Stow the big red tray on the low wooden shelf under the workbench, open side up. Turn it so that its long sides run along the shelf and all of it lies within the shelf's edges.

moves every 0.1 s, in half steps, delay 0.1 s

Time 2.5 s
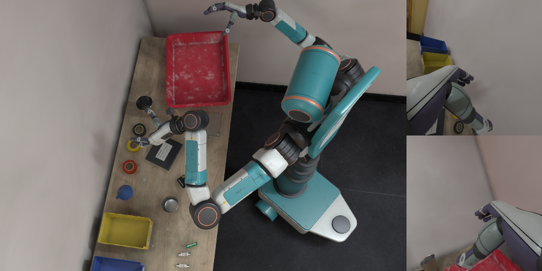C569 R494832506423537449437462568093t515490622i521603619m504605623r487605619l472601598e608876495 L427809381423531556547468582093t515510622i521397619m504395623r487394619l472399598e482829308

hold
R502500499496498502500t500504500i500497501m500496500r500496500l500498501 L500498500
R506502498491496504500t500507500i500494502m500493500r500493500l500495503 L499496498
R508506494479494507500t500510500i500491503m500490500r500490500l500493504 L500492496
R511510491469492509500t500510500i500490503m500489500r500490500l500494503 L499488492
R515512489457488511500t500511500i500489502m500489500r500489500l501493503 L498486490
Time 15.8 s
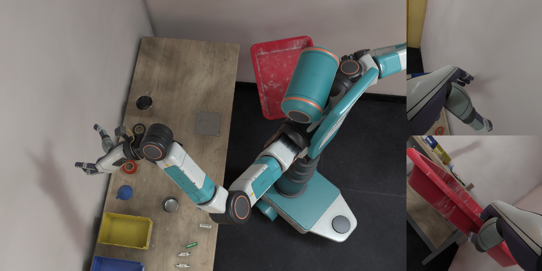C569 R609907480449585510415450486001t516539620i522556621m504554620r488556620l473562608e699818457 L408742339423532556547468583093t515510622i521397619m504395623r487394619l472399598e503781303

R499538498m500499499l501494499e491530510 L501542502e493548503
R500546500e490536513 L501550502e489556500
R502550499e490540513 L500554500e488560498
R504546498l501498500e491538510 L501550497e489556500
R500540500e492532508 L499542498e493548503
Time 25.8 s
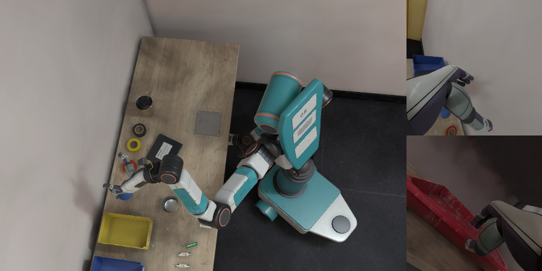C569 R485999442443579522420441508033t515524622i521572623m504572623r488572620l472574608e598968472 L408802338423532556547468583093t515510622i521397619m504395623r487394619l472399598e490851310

R547452493t500490500i500510500m500510500r500510500l500509498
R562460492t500489500i500511500m500511500r500511500l500510498
R574470491t500488500i500511500m500511500r500511500l500510497
R582480488t500488500i500511499m500511500r500511500l500509497
R577486487t500488500i500511498m500511500r500511500l499509497
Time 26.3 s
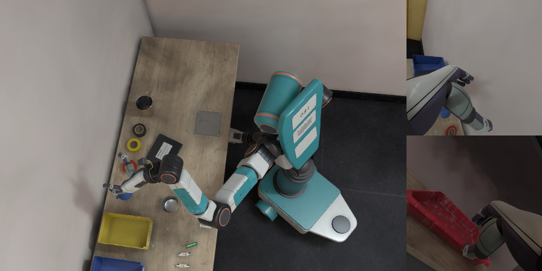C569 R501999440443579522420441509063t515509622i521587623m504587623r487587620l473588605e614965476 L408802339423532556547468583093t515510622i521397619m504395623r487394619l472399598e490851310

R565488490t500489500i500510498m500511500r500511500l499508496
R545492494t500489500i500510497m500511500r500510500l499508496
R529494497t500490500i500508498m500510500l500507496
R514498498m500506500
Ri500503499r500503500
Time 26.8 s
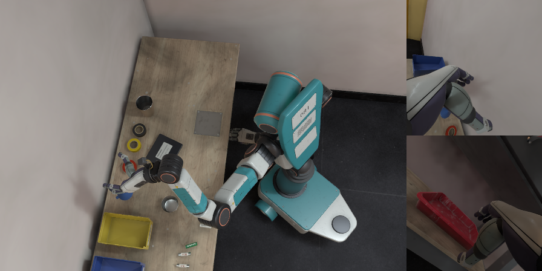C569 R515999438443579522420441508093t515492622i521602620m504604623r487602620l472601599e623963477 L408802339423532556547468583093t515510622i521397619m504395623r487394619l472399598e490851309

Rr500503500
hold
L500500504
hold
hold
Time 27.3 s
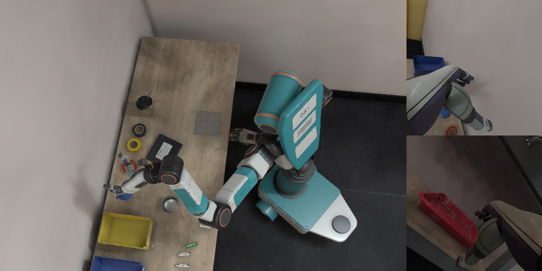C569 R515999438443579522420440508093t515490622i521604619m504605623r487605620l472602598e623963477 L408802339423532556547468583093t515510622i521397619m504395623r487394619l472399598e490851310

R501500502
hold
R500500500 L501498497
R499500498 L501498497
hold
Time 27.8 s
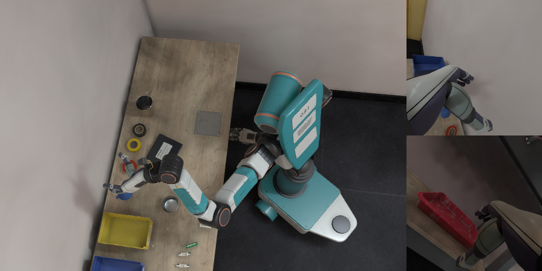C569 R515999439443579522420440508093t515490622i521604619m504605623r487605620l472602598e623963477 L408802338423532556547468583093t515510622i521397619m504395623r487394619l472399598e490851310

hold
hold
hold
hold
hold
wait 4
